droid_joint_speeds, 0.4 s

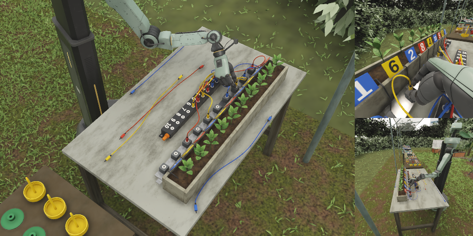R joints 43 26 77 -40 -78 110, 489 -566 868, 40 -42 -82, -77 -63 -5, 4, tips 19 40 148, 21 73 150, 8 52 87, -14 49 76. Torso joints 642. Base. Camera -545 -1541 2270, 36 52 -77, 83 -56 0

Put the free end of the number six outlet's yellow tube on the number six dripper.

[-0.02, 0.11, -0.06, -0.03, -0.16, -0.12, 0.95, 0.000, 0.000, 0.000, -0.001, -0.001, -0.001, 0.000, 0.000, 0.002, 0.000, -0.001, 0.010, 0.000, 0.000, 0.000, 0.000]
